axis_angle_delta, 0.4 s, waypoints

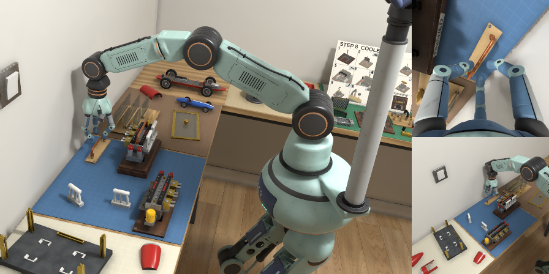R 590 -274 72, 0 0 -100, 93 -37 0, 28, tips 0 -22 147, 19 11 147, -19 11 147. Base. Camera 589 962 851, -25 -81 -52, -97 21 14

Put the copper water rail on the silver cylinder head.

position: 0.0 0.0 -2.0; gripper: 2.7; index: 0.0 0.0 0.0; middle: 0.0 0.0 0.0
base: 0.0 0.0 0.0
